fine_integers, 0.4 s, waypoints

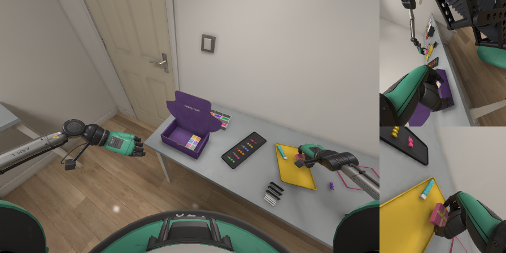R 379 -575 51, -2 -39 -92, 100 -5 0, 33, tips 15 14 124, 15 79 125, 6 44 69, -10 40 62, -20 39 56. L 357 221 167, 40 -16 -90, 34 94 -2, 26, tips 15 -18 125, 15 -76 125, 6 -43 74, -10 -40 66, -21 -39 60. Base. Head 0 48. Camera 87 0 639, 66 0 -76, 0 -100 0
37851,-57506,5108,20567,19544,-4203,3287,1495,1358,12425,1495,7938,12533,603,4352,6933,-956,4031,6158,-2046,3904,5589,35745,22142,16722,4636,26639,-1306,2645,1484,-1801,12454,1517,-7564,12528,600,-4329,7440,-973,-4026,6619,-2121,-3869,5992,0,0,0,0,8386

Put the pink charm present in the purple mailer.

38138,-51182,13198,19049,20839,-3955,1787,1520,2699,12244,1613,6560,12344,603,4352,6537,-949,4130,5692,-2047,3958,5291,35716,22197,16730,4647,26651,-1238,2666,1469,-1804,12457,1516,-7559,12503,597,-4330,7388,-978,-4036,6621,-2144,-3873,5972,-28,-36,0,6,8381
